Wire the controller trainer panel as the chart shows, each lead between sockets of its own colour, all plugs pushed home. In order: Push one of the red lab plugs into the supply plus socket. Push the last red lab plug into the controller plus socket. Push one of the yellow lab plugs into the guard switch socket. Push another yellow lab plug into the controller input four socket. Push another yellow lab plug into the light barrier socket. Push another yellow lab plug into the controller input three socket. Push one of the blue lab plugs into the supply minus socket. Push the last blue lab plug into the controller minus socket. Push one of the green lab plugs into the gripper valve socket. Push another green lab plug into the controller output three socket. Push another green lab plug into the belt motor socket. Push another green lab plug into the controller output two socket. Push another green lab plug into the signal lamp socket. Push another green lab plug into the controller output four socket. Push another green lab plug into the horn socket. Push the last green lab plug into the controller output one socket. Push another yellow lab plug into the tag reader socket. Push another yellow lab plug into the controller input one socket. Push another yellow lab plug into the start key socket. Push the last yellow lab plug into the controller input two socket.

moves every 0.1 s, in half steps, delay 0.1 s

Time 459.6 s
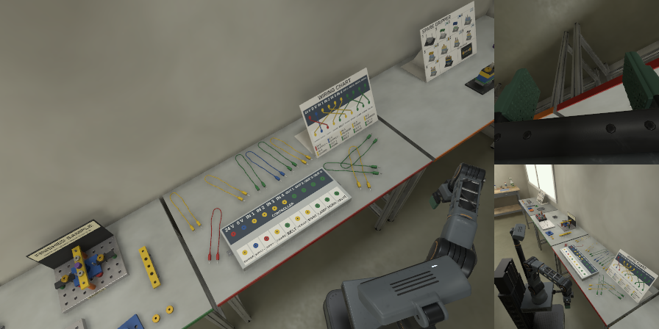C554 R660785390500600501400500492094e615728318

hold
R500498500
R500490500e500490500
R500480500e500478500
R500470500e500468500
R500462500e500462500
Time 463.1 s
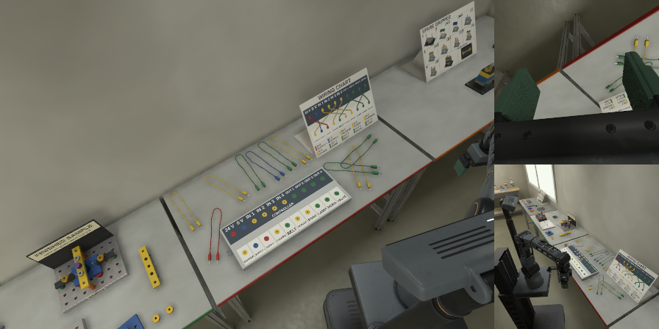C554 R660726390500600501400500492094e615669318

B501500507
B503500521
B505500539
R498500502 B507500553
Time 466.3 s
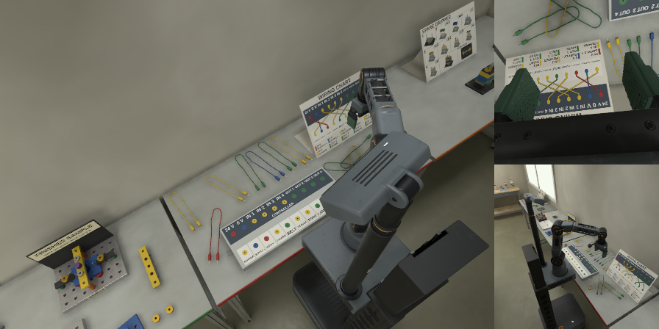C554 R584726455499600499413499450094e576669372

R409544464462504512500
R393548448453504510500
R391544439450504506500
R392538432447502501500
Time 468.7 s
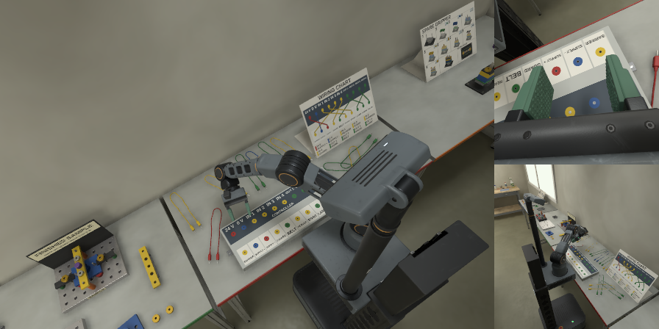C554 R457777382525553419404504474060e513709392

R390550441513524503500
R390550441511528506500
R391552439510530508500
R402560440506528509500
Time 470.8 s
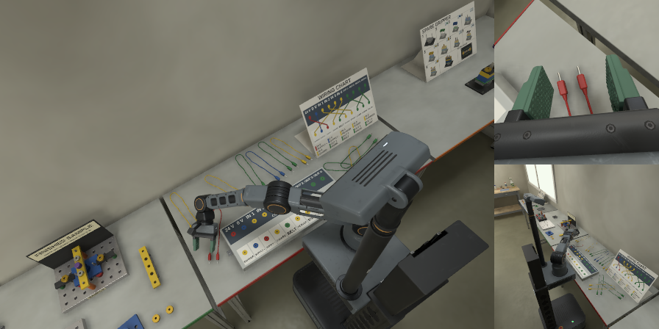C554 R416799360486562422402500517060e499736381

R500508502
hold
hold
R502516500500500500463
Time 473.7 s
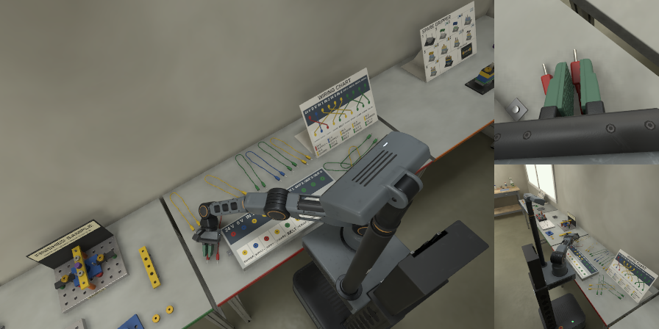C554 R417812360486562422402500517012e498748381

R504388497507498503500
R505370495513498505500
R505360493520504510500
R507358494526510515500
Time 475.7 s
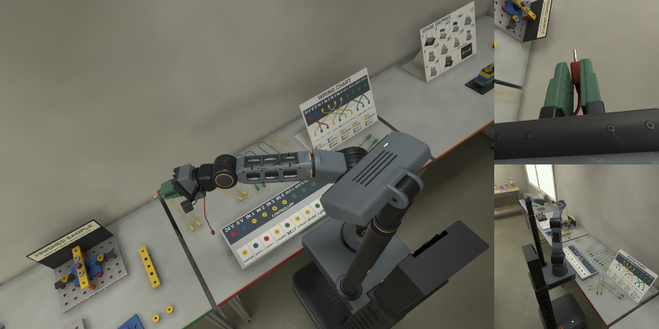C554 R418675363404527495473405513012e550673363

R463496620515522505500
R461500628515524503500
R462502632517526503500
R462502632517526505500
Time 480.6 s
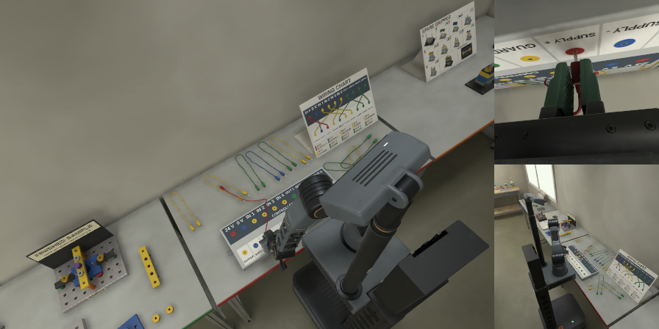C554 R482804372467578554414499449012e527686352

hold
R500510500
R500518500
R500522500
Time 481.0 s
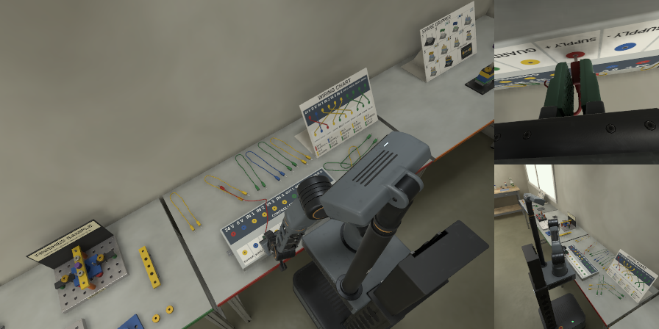C554 R482805372467578554414499449012e526686351

R500522500
hold
hold
R498500500500500500500
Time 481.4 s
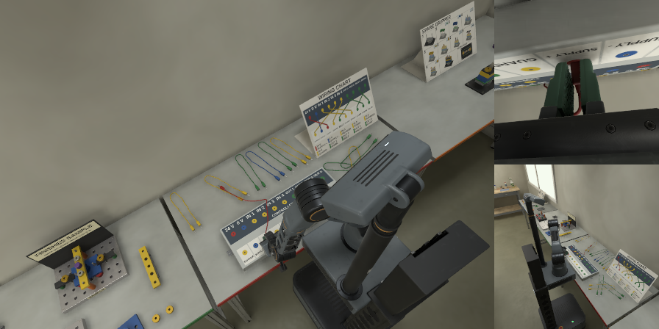C554 R482807372467577555414499449012e524688351

hold
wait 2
R500500500
hold
hold
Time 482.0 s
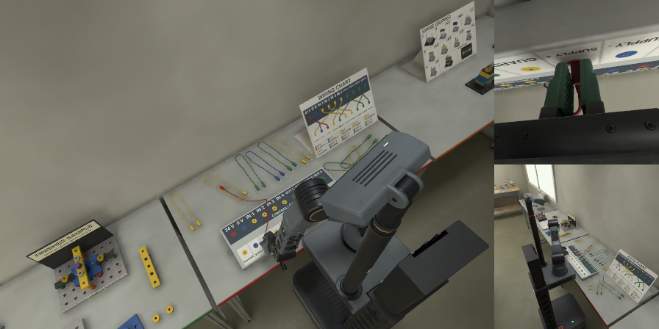C554 R482807372467577555414499449012e524688351

hold
R500500500500500500514
R500500500500500500512
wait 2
R500500500500500500511
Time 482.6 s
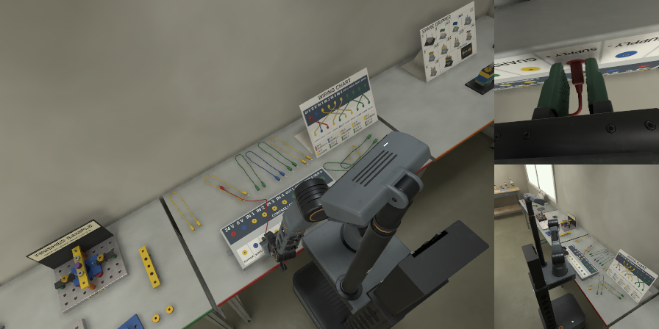C554 R482807372467577555414499449024e524688351

R500486500496498503500
R500462500495496507500
R497428507496492511500
R493398516497484513500
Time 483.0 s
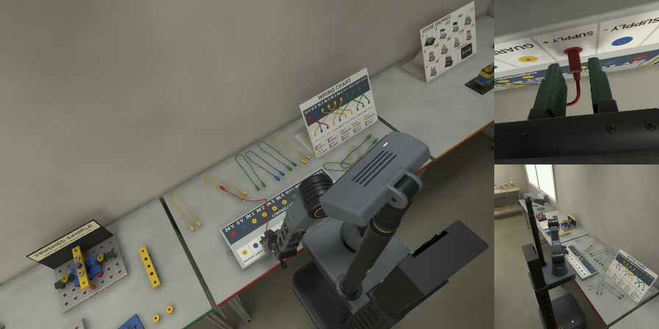C554 R482801372463577552415495448031e528685352

R481388528500470510500
R469396539507458503500
R459416547515452495500
R456432552523450491500
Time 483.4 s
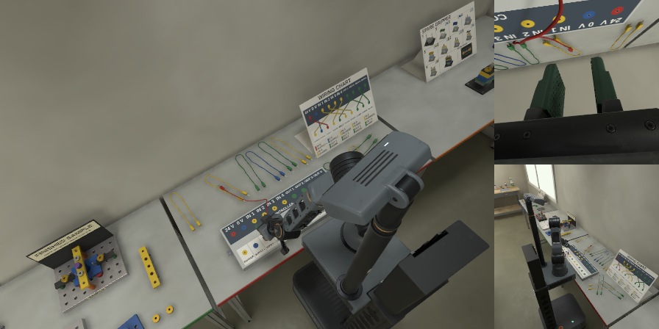C554 R477779379448574543430493429032e548673360

R459444551529452490500
R461452551533454489500
R465462550536454487500
R467470548538456484500
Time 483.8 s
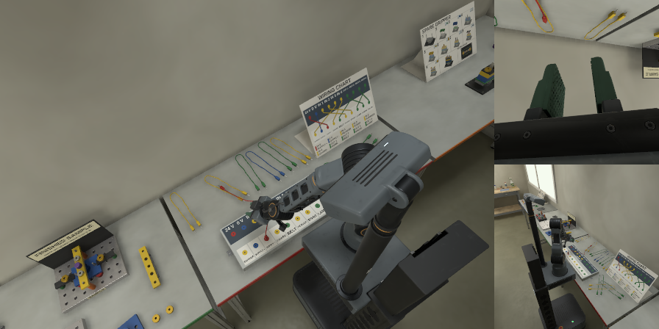C554 R469768389440570539459515410032e556671364

R468476545540458484500
R468484543539460482500
R466492546541462481500
R466496544541462481500
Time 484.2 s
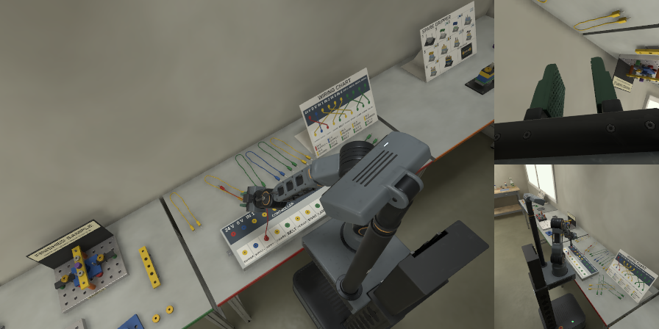C554 R462764399437567540490544411032e554672367

R468498541541462479500
R470498541543462479500
R470502543543464479500
R470506543542464477500
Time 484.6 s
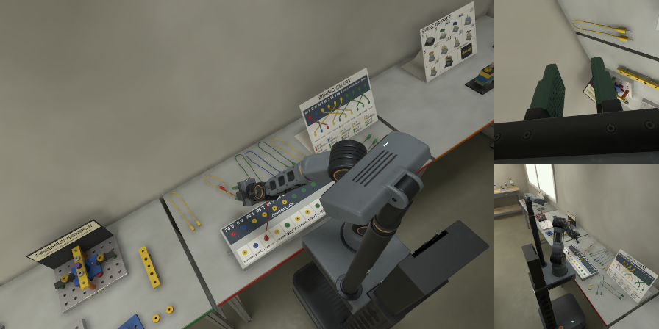C554 R456763408436564542522568430032e548674370

R468508541540464477500
R468508541540464477500
R470512541542464477500
R470514541542466475500
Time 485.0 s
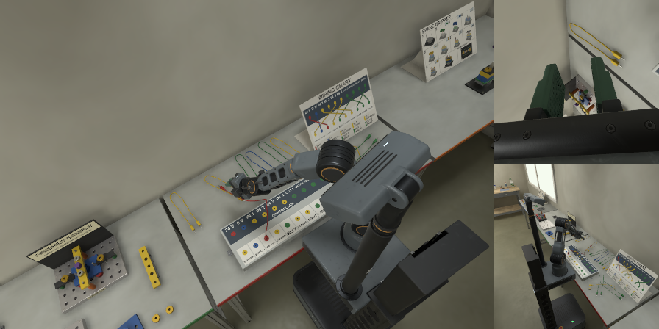C554 R449765417435562544549578462032e541677374

R470518541542466475500
R470520541542466475528
R470526541544466475500
R468530541544466475500
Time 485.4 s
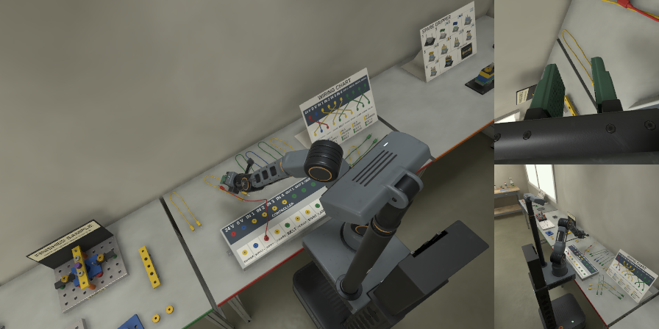C554 R442769426435560547568573500032e534682379

R468536541544466475500
R470538541544468475500
R470542541543468473500
R472548541543470473500
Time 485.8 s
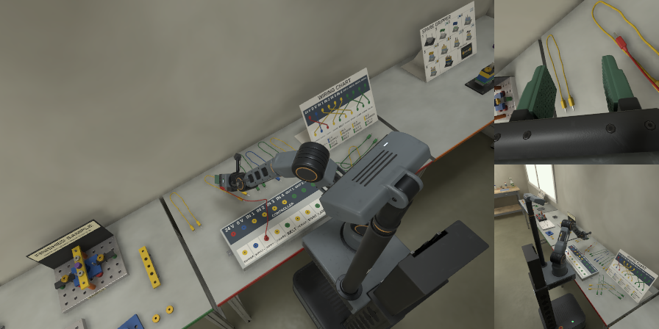C554 R436777435435557550576553538057e526690384

R471554539543470473500
R473560536541470473500
R476570533540470476500
R482580530538474476500
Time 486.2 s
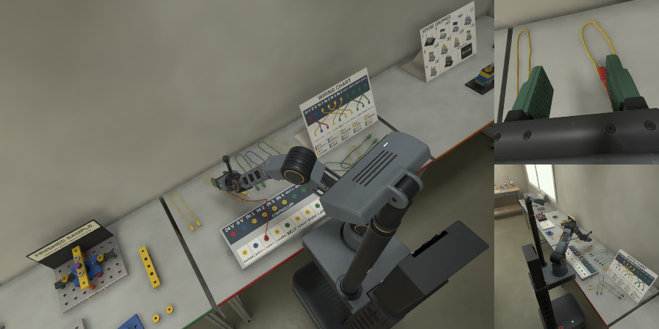C554 R430789443435554553572521566060e517701390

R488578523529480482500
R494564511516488491500
R500540502
hold
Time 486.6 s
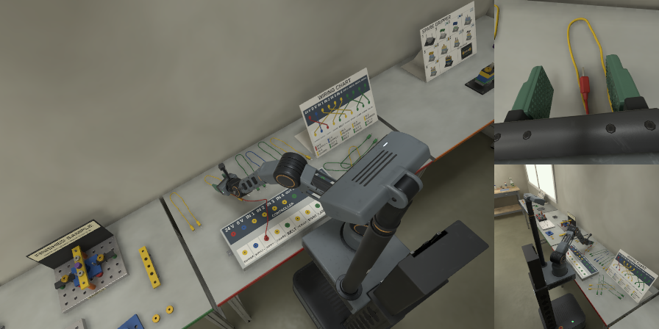C554 R427803447435552555564500577060e511714394

R500502500500500500500
hold
R500500500
R500498500500500500461
R500504500500502500500
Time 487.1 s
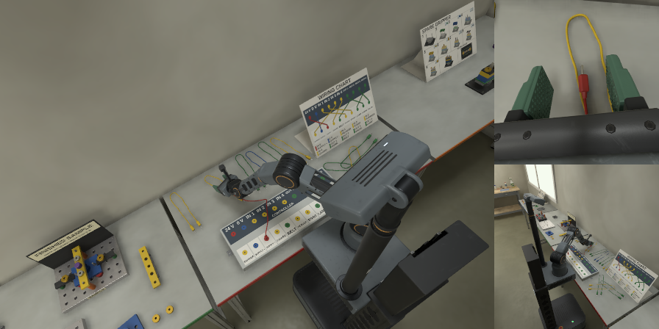C554 R427805447435552555564500577060e510715395

R502516502500504500500
R502524502500504502500
R502526502500504502500
R502528500500504500500
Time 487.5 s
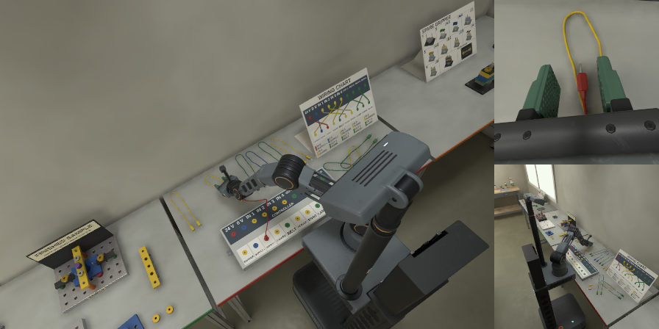C554 R428807447436552556566500575039e509717395

R502532500
R500530500
R500524500
R500514500
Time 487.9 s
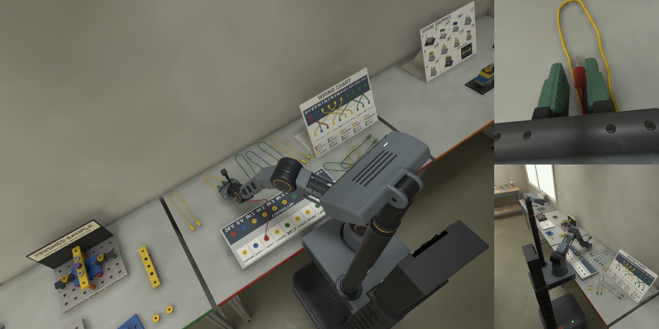C554 R428813447437552557567500574021e508722395

hold
hold
hold
hold
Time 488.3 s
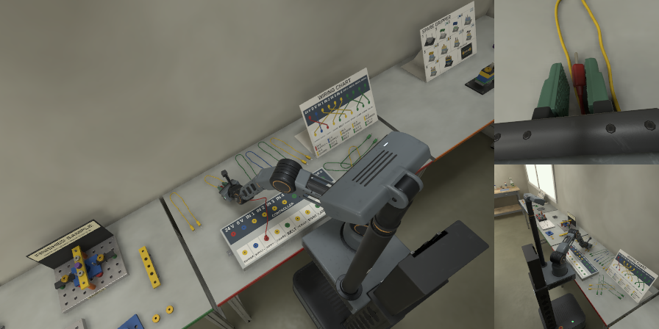C554 R428815447437552557567500574021e507724395

hold
hold
hold
R502500500500500500479
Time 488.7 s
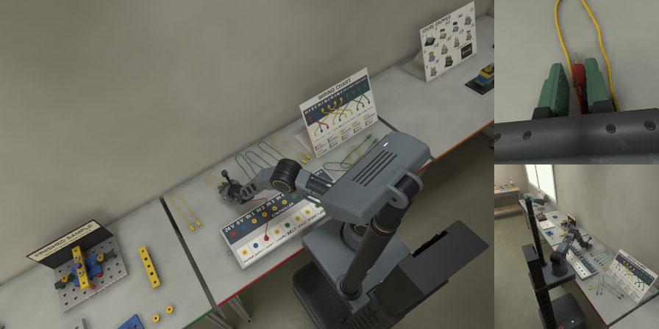C554 R428815447437552557567500574021e507724395

hold
R500500500
hold
hold
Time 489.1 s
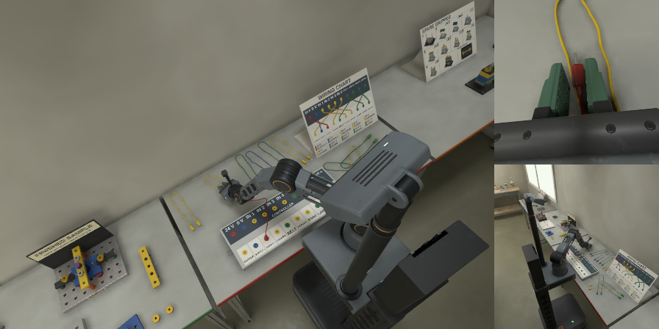C554 R428815447437552557567500574017e507724395

hold
hold
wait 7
R498472502
R498440500500502500500
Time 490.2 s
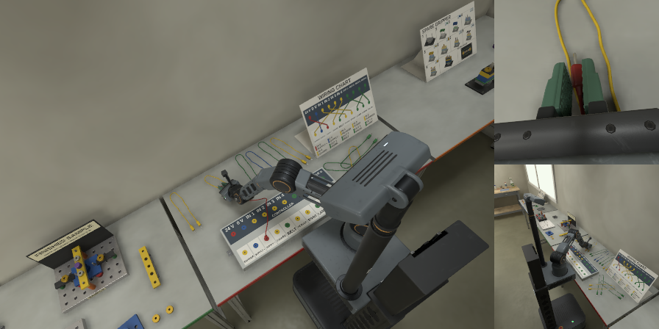C554 R428815447437552557567500574015e507724395

R499406496500506500500
R500388490498508500500
R500378480496510501500
R504382469492512502500
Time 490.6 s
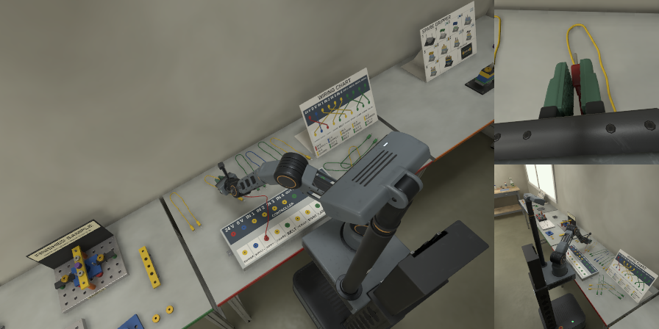C554 R428795446439552560570501571012e511711392

R506396458488514502500
R509410453486514501500
R508430449482514500500
R508446449479512498500
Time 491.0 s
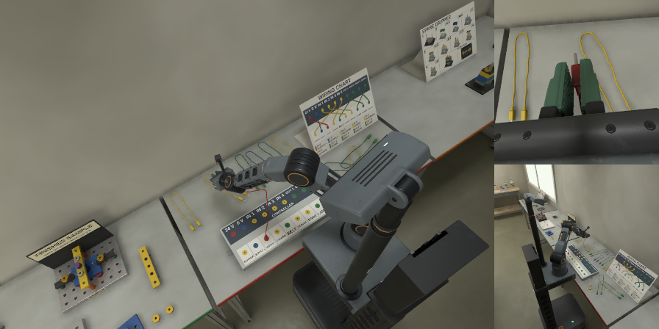C554 R429774437444556560577508564012e519696384

R506460450477512497500
R507472454474512495500
R505482456474514493500
R506490458473514489500
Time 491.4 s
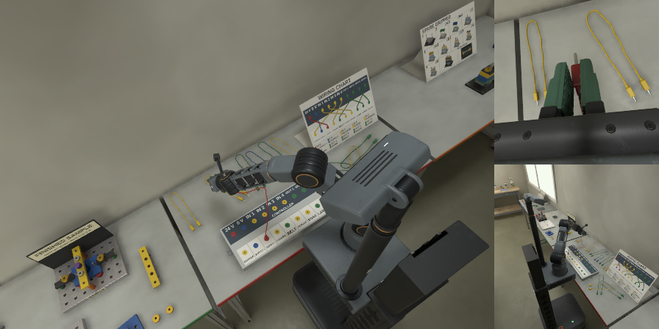C554 R431767427450568554582516555012e524689379

R507502456470514484500
R511514455467514476500
R511532455459514468500
R511548453454512463500
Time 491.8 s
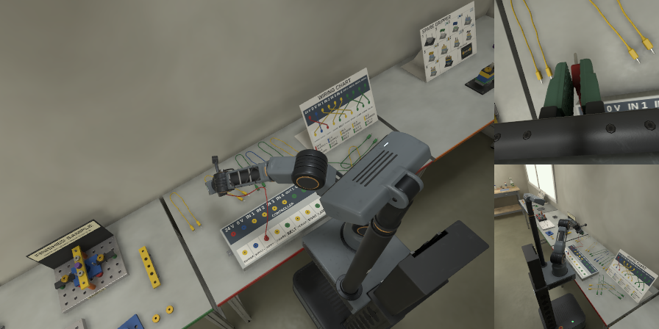C554 R433768417466584542589515542012e524689377

R509558453449506461500
R509560453447502462500
R508556451444496465500
R510554451444492467500
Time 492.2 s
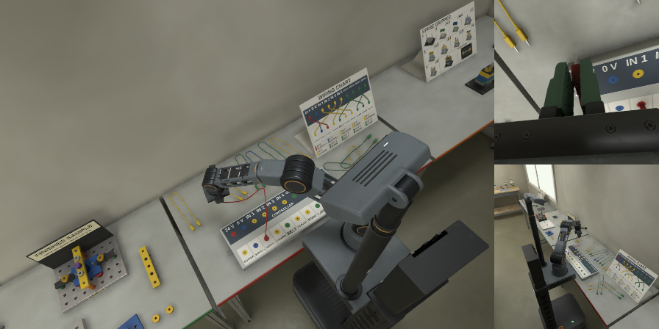C554 R434779407492599509593504536012e515699380

R513550444443488469500
R518550437443486471500
R528556427448484474500
R536562425454484475500
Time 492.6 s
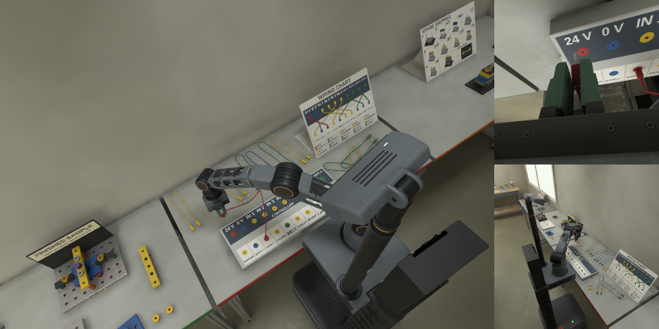C554 R437789395514594469590501544012e507714385

R535554440469488478500
R525538462485492485500
R514518481
hold
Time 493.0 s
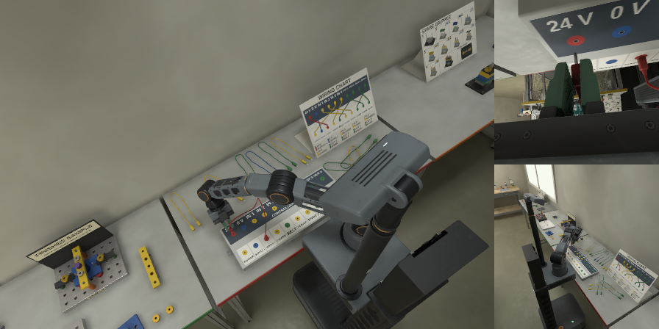C554 R443799383529584454586499551012e503724384

hold
R500500502500500498500
hold
hold
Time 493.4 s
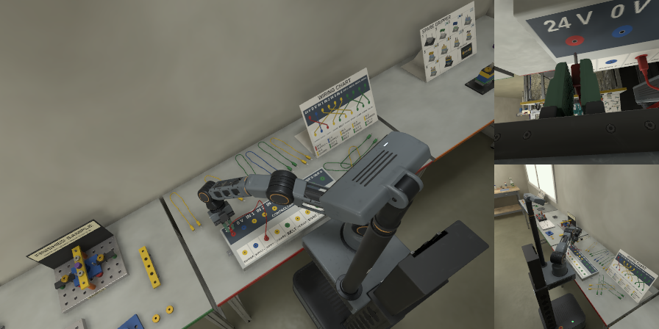C554 R443799383530583454586498551012e503724384

hold
R501508504
R501516506500500502500
R501518506
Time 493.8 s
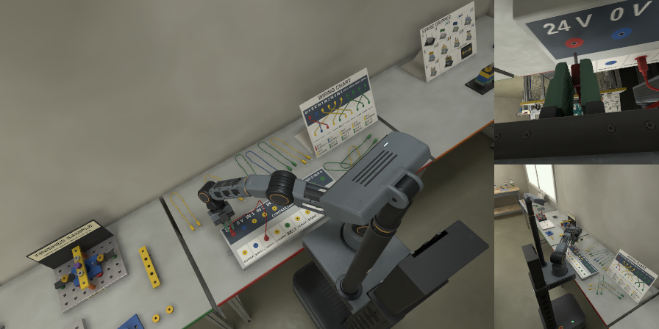C554 R443800384530583454586498551012e503725384

R502514502
R502514500
R500514500
hold
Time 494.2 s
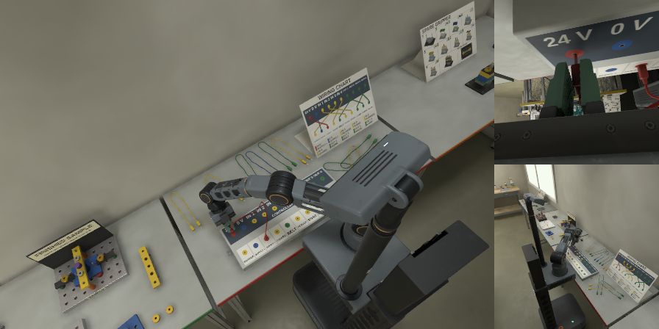C554 R443803384529584453586499551012e502726385

hold
hold
R502510500
R502518500
R502524502
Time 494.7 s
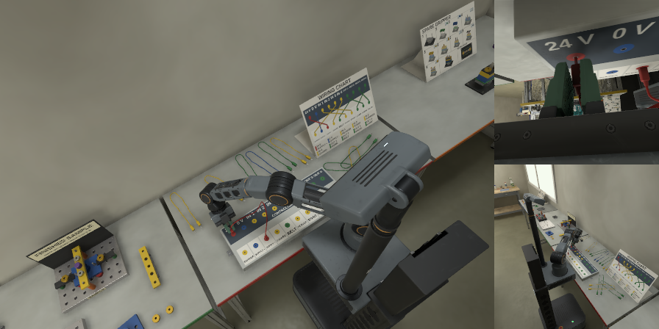C554 R443804384529584453586499551012e502727385

R502524502
hold
hold
R498500500500500500500
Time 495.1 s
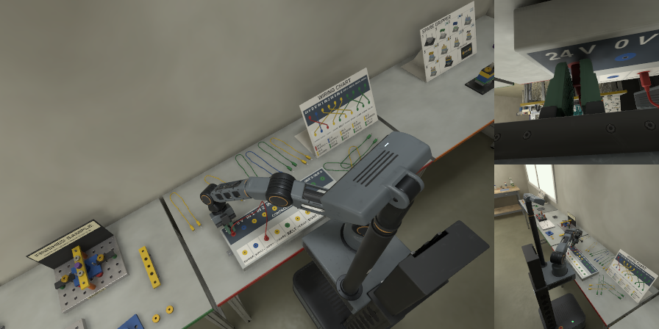C554 R443807384529583453586499551012e502729385

hold
hold
hold
R500500500500500500500
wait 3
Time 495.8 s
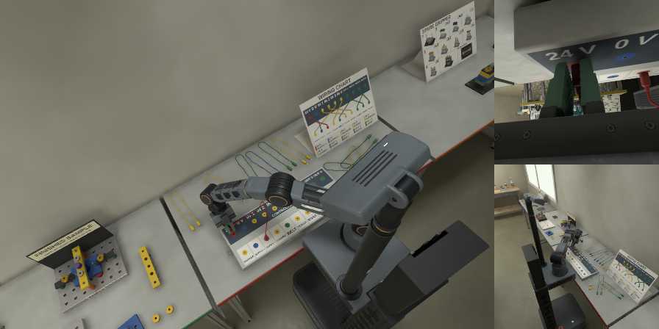C554 R443807384529583453586499552012e502729385

R500500500500500500515
R500500500500500500512
hold
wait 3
R500500500500500500508
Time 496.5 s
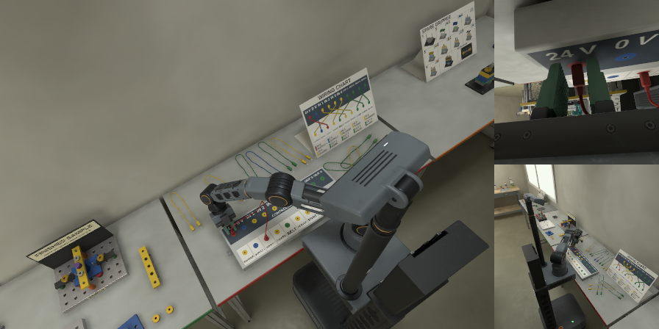C554 R443807384529583453586499552024e502729385

R495488507
R489470517502500500500
R483438526
R482404532
R491386518
